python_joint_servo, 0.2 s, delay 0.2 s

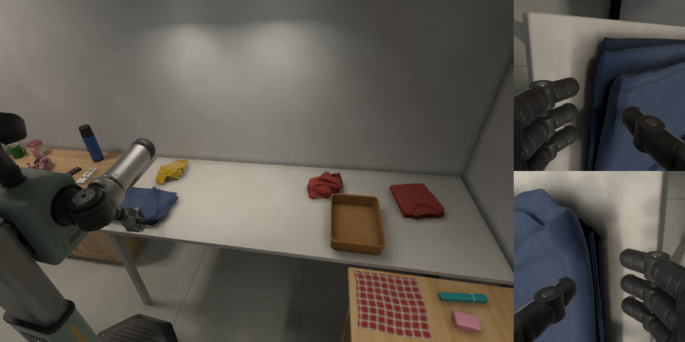R joints 93 -4 -130 122 -73 -47 36, 417 -30 71, 56 3 -83, -83 -6 -56, 35, tips 0 -28 145, 23 25 146, 0 25 146, -23 26 146. L joints -1 30 -26 133 -77 -85 -61, 411 168 74, 57 3 -82, 82 7 57, 36, tips 0 27 145, 23 -25 147, 0 -26 147, -23 -25 147. Torso joints 774. Base. Camera -430 -952 1108, 77 26 -58, 27 -96 -7
right.servo_j([1.622, -0.064, -2.277, 2.128, -1.275, -0.824, 0.627])
right.gripper.move(0.035)
right.move_thumb(0.000, -0.028, 0.145)
right.move_index(0.023, 0.025, 0.146)
right.move_middle(0.000, 0.025, 0.146)
right.move_ring(-0.023, 0.026, 0.146)
left.servo_j([-0.019, 0.532, -0.455, 2.322, -1.339, -1.484, -1.063])
left.gripper.move(0.036)
left.move_thumb(0.000, 0.027, 0.145)
left.move_index(0.023, -0.025, 0.147)
left.move_middle(0.000, -0.026, 0.147)
left.move_ring(-0.023, -0.025, 0.147)
torso.move(0.774)
base.move(0.000, 0.000, 0.000)

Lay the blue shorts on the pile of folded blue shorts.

right.servo_j([1.688, 0.019, -2.192, 2.169, -1.223, -0.663, 0.515])
right.move_index(0.023, 0.026, 0.146)
right.move_middle(0.000, 0.026, 0.146)
left.servo_j([-0.292, 0.005, -0.020, 2.387, -1.091, -1.625, -1.966])
left.move_thumb(0.000, 0.028, 0.145)
left.move_index(0.023, -0.026, 0.147)
